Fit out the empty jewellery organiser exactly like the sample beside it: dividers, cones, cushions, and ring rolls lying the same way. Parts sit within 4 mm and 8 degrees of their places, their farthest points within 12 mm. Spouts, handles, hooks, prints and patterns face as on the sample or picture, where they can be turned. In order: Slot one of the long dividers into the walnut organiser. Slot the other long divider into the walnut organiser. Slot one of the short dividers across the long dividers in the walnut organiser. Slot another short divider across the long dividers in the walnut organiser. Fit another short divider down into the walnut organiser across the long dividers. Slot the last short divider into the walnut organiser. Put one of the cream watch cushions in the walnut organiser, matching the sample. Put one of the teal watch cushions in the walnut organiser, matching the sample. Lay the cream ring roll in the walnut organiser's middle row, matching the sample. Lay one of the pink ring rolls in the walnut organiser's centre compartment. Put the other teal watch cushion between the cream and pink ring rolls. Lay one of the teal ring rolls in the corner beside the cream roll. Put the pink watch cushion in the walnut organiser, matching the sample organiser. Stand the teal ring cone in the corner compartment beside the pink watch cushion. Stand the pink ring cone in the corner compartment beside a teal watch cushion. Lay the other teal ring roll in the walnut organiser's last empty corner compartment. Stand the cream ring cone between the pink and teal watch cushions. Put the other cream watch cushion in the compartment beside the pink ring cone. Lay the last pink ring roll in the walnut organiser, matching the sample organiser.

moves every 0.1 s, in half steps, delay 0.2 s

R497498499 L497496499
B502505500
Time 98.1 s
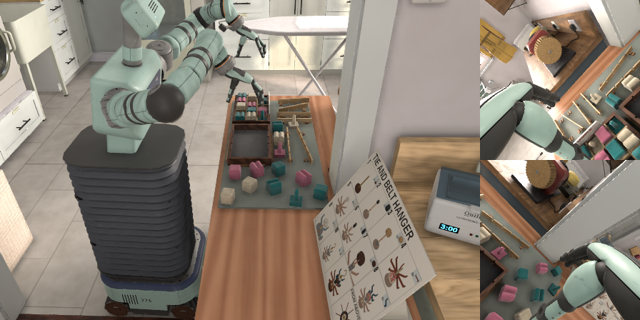C535 R498637530500600500600500492080t513490603i518589604m503590605e450604462 L505635625500600500400500508080t513510603i518411604m503410605e454616692

B506516500
L500500506 B511530500
B515542500
B517547501
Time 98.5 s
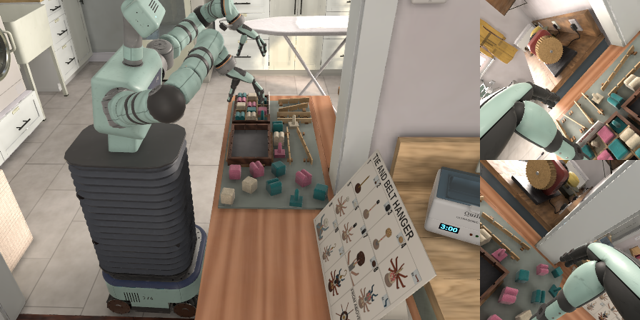C535 R500637532500600501600500492080t513490603i518589604m503590605e452604465 L507634628500600501400500508080t513510603i518411604m503410605e456616695

B516546501
B514539500
B510527500
B504512500
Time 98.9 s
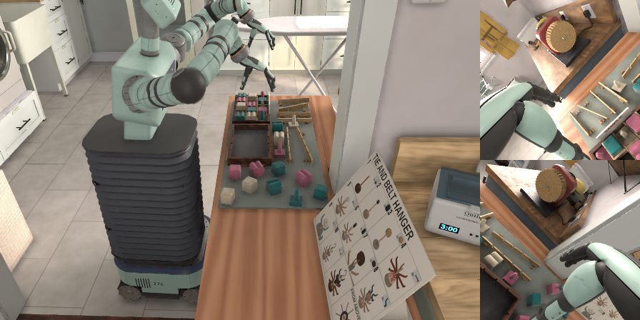C535 R510637556499600499600501492080t513490603i518589604m503590605e461604484 L517636651499600499400499508080t513510603i518411604m503410605e463616714

hold
hold
hold
hold
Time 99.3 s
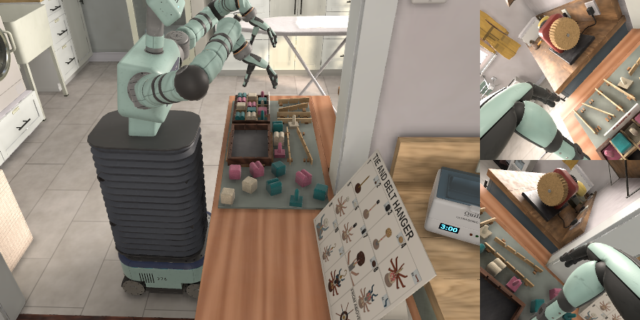C535 R511637559500600500600500492080t513490603i518589604m503590605e462604490 L518635655500600500400500508080t513510603i518411604m503410605e467616721

hold
hold
hold
hold
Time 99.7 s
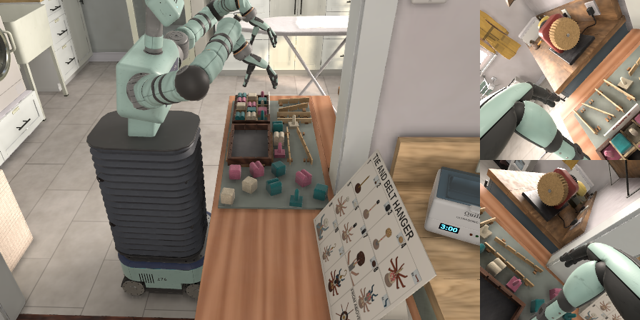C535 R512637559499600500600501492080t513490603i518589604m503590605e463604490 L518635655500600500400500508080t513510603i518411604m503410605e467616721

hold
R497502491 L501504491500498500500t500498501i500502501m500502500
R495510479 L508512480500496500500t500493501i500507501m500508500
R490520459 L516524460t500489501i500511501m500512500
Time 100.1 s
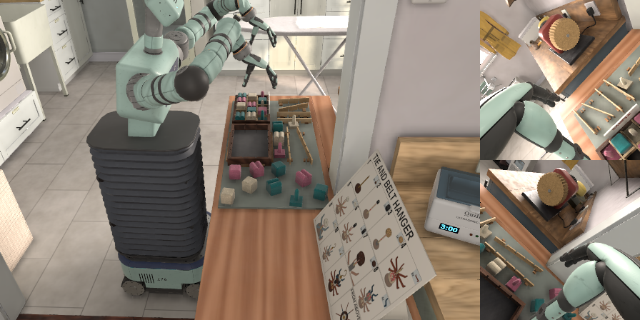C535 R511637558500600500600500492080t513490603i518589604m503590605e463604490 L518635654500600500400500508080t513510603i518411604m503410605e467616721

R485530440 L524534443500496500500t500488500i500512500m500512500
R483536428 L528544429t500488500i500511500m500512500
R481540424 L529550422499496498500t500488500i500511500m500512500
R481540424 L532550423499496498500t500487500i500512500m500512500
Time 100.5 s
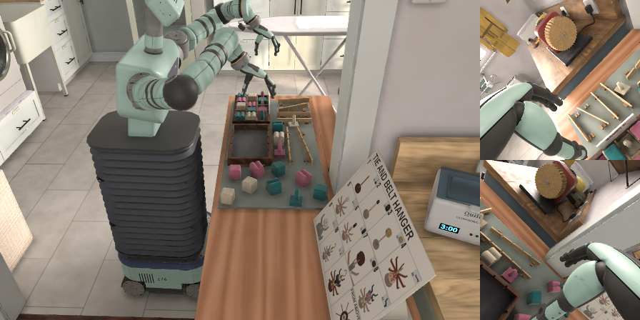C535 R509642550500600500600500492080t513490603i518589604m503590605e456608483 L522641646499600500400499505066t513500605i518422605m503421605e475618715

R481538424 L533550425499496498500t500487500i500511500m500512500
R481538424 L532552423499496498500t500489500i500512500m500512500
R481540424 L532552423499496498500t500490500i500511500m500511500e550544425
R481540424 L532552423t500492500i500506500m500505500
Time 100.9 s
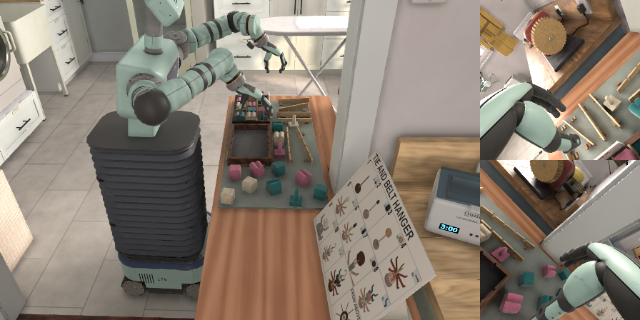C535 R505652531500600500600500492080t513490603i518589604m503590605e439612474 L530654627499600501400499502034t513484605i518437605m503437605e489624701

R482538426 L533554425499496498500t500497500i500504500m500504500
R482538426 L533554425t500500499m500501500
R482538426 L535552424497496499500t501493498i500507498m500504499
R482538426 L535552424497496499500t500499500i500501500m500501500
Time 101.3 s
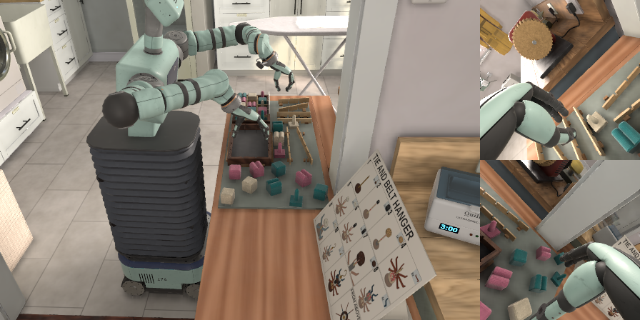C535 R502662514500600500600500492080t513490603i518589604m503590605e420612471 L538667609500600501400500499018t513476605i518445606m504445605e499632684

R483538429 L533552425499496498500t500495499i500504499m500502499
R484532438 L533552425499496498500t501489497i500507498m500504499
R486526450 L533554427497496499500t500501500i500498500m500499500
R490518465 L533552427497496499500
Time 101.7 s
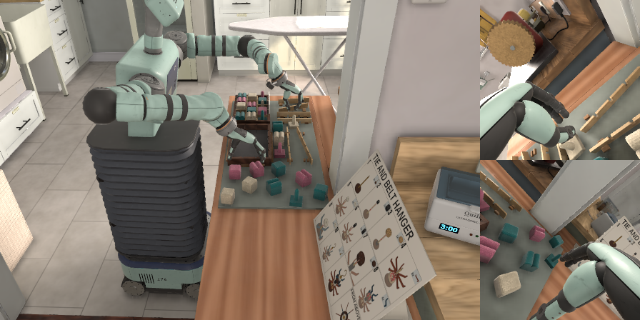C535 R498671497500600500600500492080t513490603i518589604m503590605e408610472 L546679592499600501400499496012t513473604i518449605m504447605e503640666

R493508479 L530550430t499507502
R495500493 L524544443499498498500
L519538459499496496500
L511530477497496497500
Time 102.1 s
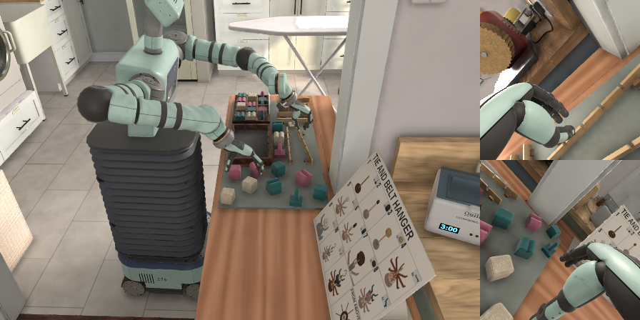C535 R496675490500600500600500492080t513490603i518589604m503590605e405608473 L553691575499600501400499493014t513474604i518447605m504446605e501646646

L504520492497496499500
L501508502
L499500503
hold
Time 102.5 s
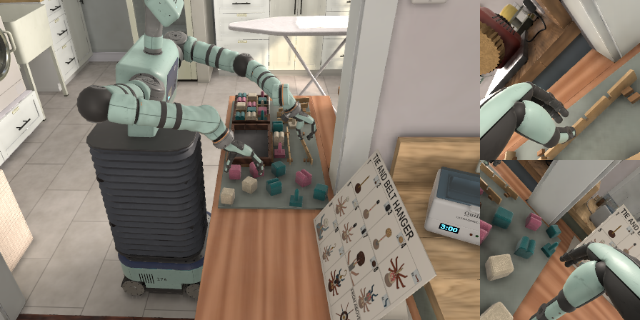C535 R496675490500600500600500492080t513490603i518589604m503590605e405608473 L555697570500600500400500490016t513475604i518447605m504446605e498649636

hold
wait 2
R498494505 L496494506
hold
hold
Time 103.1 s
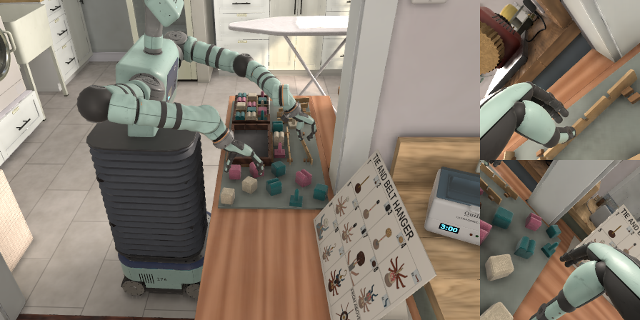C535 R496675490500600500600500492080t513490603i518589604m503590605e405608473 L556697570500600500400500490016t513475604i518447605m504446605e498649636

hold
L499502503
L497510503
L498520505
L499524504t500498500i500502500m500502500
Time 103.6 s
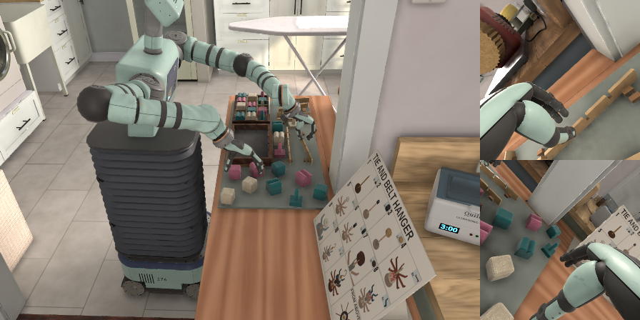C535 R496675490500600500600500492080t513490603i518589604m503590605e404608473 L555697571500600500400500490016t513475604i518447605m504446605e498649636

L499518503t500495500i500504500m500504500
L497512503m500505500
Lt500496500i500504500m500505500
Lt500496500i500504500m500505500
